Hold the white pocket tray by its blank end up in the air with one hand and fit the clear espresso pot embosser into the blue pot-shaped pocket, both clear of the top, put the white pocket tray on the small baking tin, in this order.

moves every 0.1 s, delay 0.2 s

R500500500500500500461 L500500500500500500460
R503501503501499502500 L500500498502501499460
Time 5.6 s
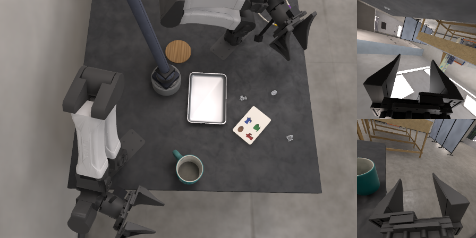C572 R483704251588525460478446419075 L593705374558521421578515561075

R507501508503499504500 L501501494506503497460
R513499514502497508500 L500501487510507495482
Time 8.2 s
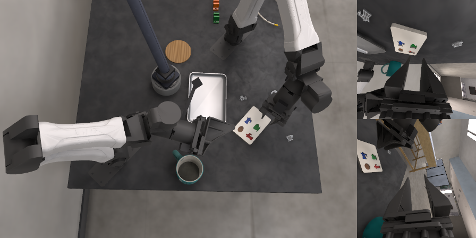C572 R534683310596515476512401489036 L566721319466581452580499441029

R518486524494500491500 L498523498504506498500
R511493514496501495500 L499520504504503499500
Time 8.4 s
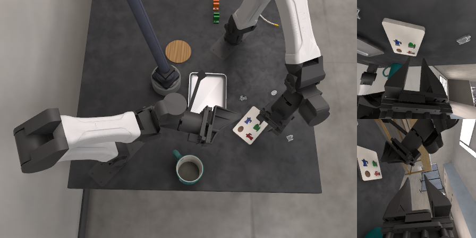C572 R539682317597508478507400494036 L564723315464583458576500435029

R506494506497501497500 L500515504
hold
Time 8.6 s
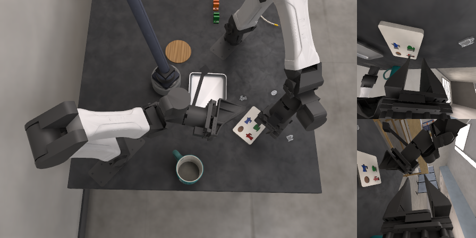C572 R541682321598505479504400497036 L564725315463584460574501433029

hold
L500510502
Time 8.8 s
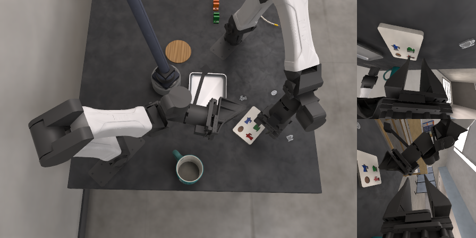C572 R542683321598504479504400499036 L564726315463584461574501433029

hold
hold
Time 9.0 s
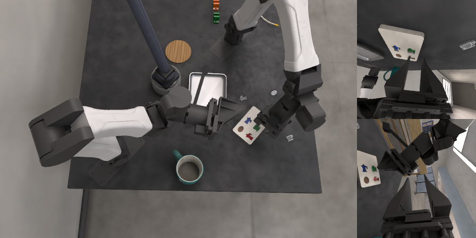C572 R542683321598504479504400499036 L564727315463584461574501433029

L500506500500499499500
L500502497497496498500
L500501495496494498500
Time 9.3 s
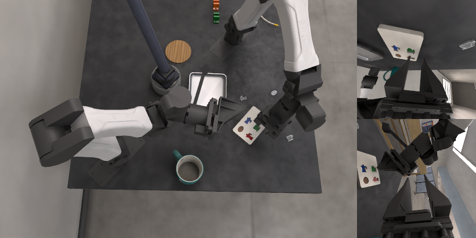C572 R542682321598503479503400499036 L564727315463584461574501433029

L499503495496493498500
L498506496497494498500
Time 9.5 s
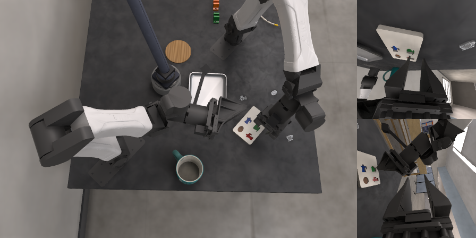C572 R542682321598503479503400499036 L564727315463584460574500433029

L498511498499496499500
L499514500
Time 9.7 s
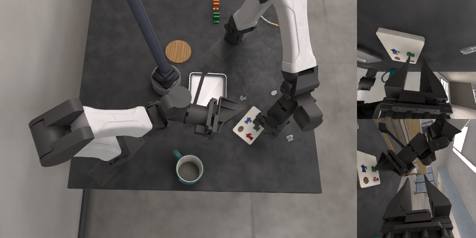C572 R542682321598503479503400499036 L563729315465584459576500435029

L500514501501498499500
L500513501
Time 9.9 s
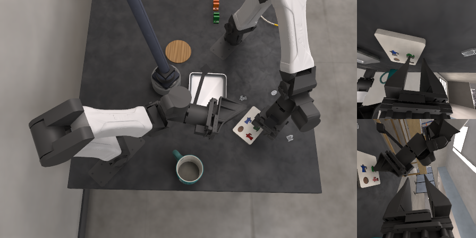C572 R542682321598503479503400499036 L563730315465584458577500436029

L500512503502499499500
hold
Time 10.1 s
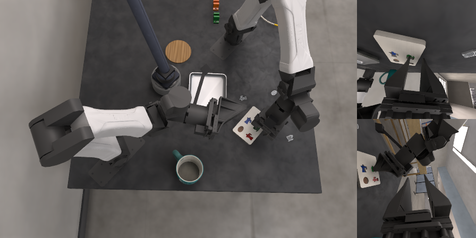C572 R542682321598503479503400499036 L563731315466584457578500437030

hold
hold
L500512503502500499471
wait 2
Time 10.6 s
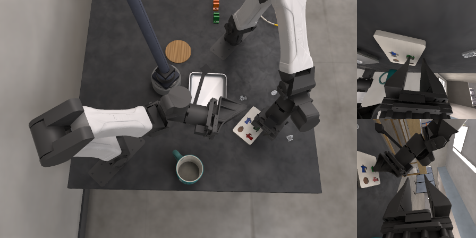C572 R542682321598503479503400499036 L563731315466584457578500437030

L500512505
hold
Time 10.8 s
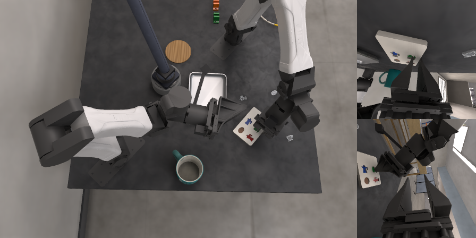C572 R542682321598503479503400499036 L563731314466583457578499437010

hold
L500498505
L501485505502498499500
L505474507502495499500
L510465507503490500500
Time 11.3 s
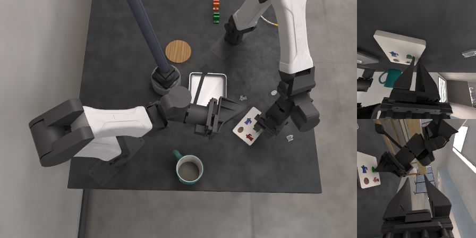C572 R542682321598503479503400499036 L563731314465583457578499437009

L515456504501484500500
L519452500499479499500
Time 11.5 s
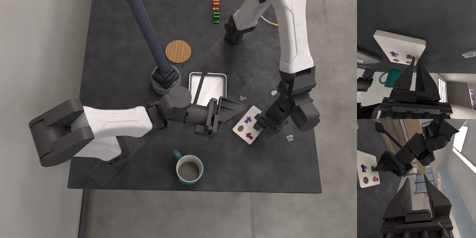C572 R542682321598503479503400499036 L563730316466584458579501438009

L524453501498474499500
L526457503499471500500
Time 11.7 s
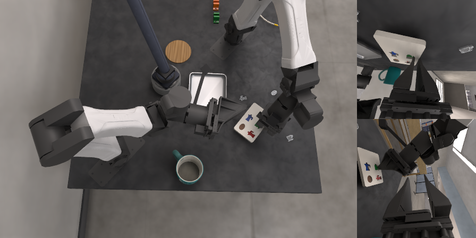C572 R542682321598503479503400499036 L565725316468584457582502442009

L526459504499469500500
L527459504500468500500
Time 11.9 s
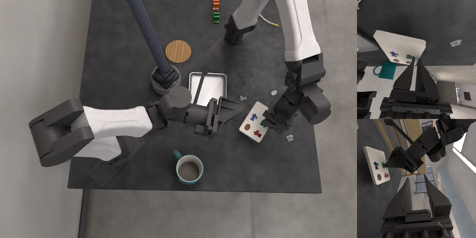C572 R542682321598503479503400499036 L568719316473584453587500451009

L526458504499468500500
L526457504499468500500
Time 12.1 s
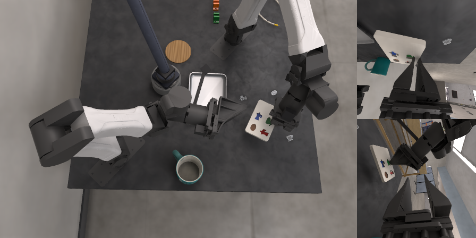C572 R542682321598503479503400499036 L571715316480584450593501463009

L525456504499468500500
R503492500 L525458505499468500500
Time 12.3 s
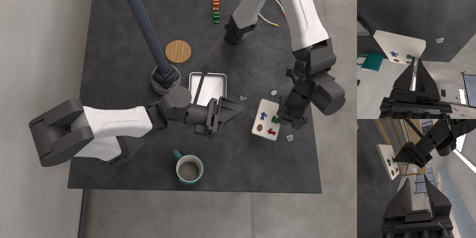C572 R542682321598503479503400499036 L575710316486584448597501476009

R505489501501500496500 L524463505501468501500
R509485502501499494500 L525468506502468501500
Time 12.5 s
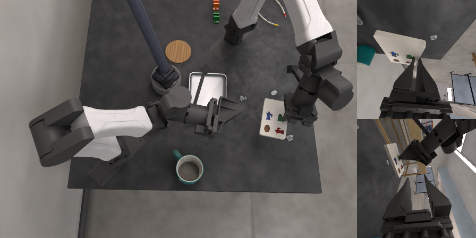C572 R542682321598503479503400499036 L578705316493584447599501489009

R520481506501498491500 L525469507502468501500
R533477511501497489500 L525469507502469501500
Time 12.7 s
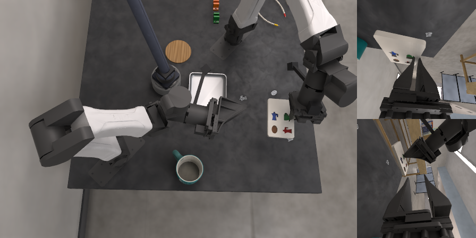C572 R542682321598503478503400499036 L581701316500584446600501502009

R548477514501497487500 L523472506502471501500
R556480515501497487500 L521475504501474501500
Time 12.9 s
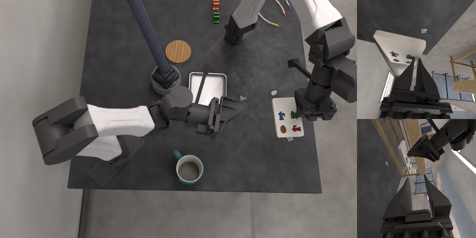C572 R544682322598501479501400499036 L585696317508584446599501515009

R552487513500498489500 L518481502500480501500
R541494509499499493500 L513487501
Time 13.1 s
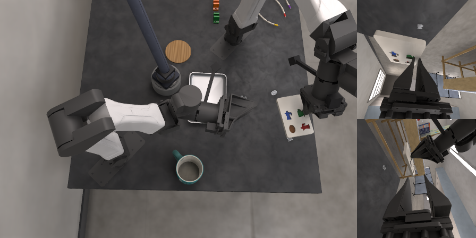C572 R551681323598498479498400499036 L588691317514584447596501527009

R525495505 L509492500500492501500
hold
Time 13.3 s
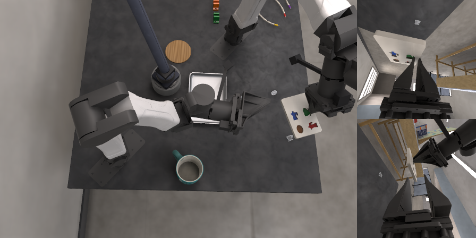C572 R559681325598495479495400500036 L590688317519583448594501535009

R506492501500499497500
hold
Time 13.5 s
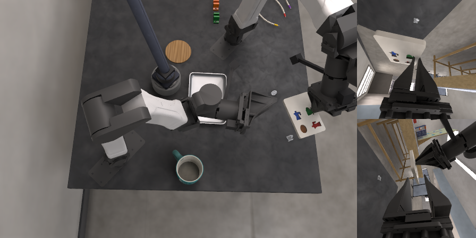C572 R563681326598494479494400500036 L591686317520583448592501538009

L504499499
hold
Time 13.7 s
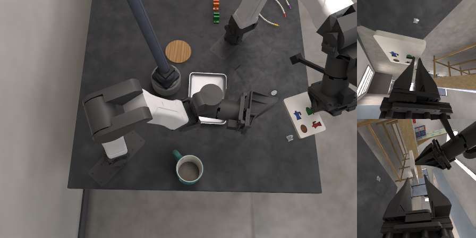C572 R563681325598493480493400500036 L591686317520583449592501539009

R505495501
R509501504501501500500
R514508507502503503500
R523511506503504504500
R530512502
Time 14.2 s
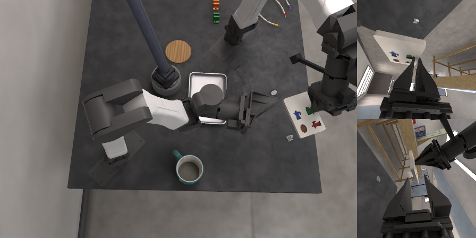C572 R563681326598493480493400500036 L591686317520584449592501539009

R532511500502502504500
R531509499501500503500
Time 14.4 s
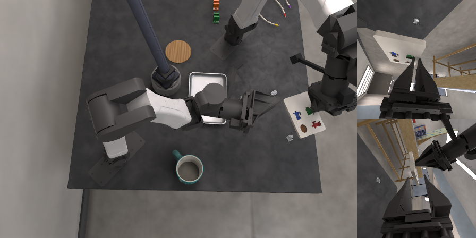C572 R566681327598494479494400499036 L591686317520584449592501539009

R526507498
R520506498
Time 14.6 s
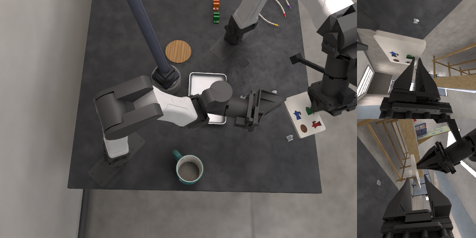C572 R570682327597495477494400498036 L591686317520584449592501539009

R514506500500499502500
hold
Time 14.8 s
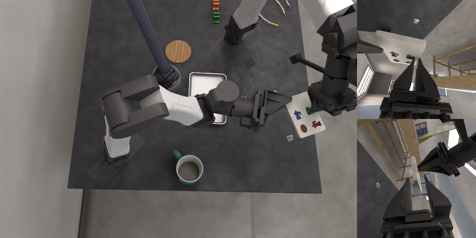C572 R574682326597496477495400498036 L591686317520584449592501539009

R506506502
hold
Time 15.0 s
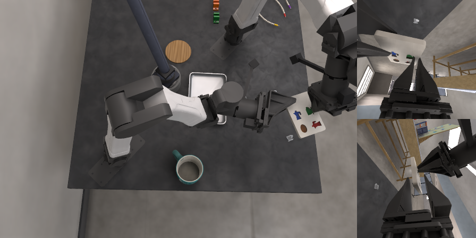C572 R576682326597496477495400498036 L591686317520584449592501539009

hold
R505505501500499501464
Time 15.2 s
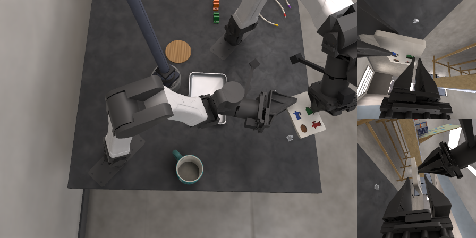C572 R576683326597496477495400498036 L591686317520584449592501539009

hold
hold
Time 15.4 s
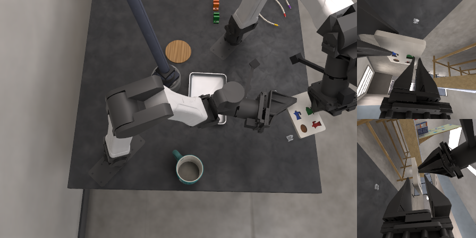C572 R576683326597496477495400498035 L591686317520583449592501539009

hold
hold
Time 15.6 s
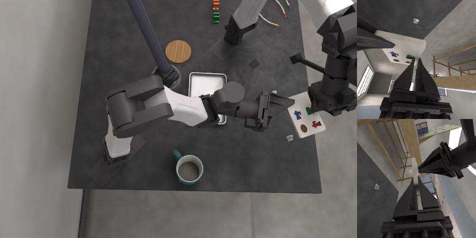C572 R576683326597496477495400498008 L591687317520584449592501539009

hold
L504499498500498500510
L504499498500498500507
hold
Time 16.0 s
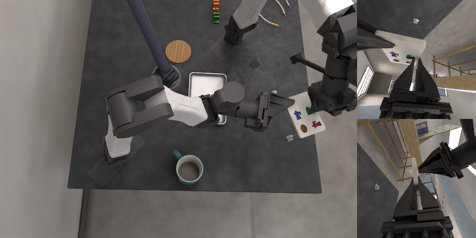C572 R576683326597496477495400498008 L591687317520584449592501539009

R504501501
L503499499501498500500
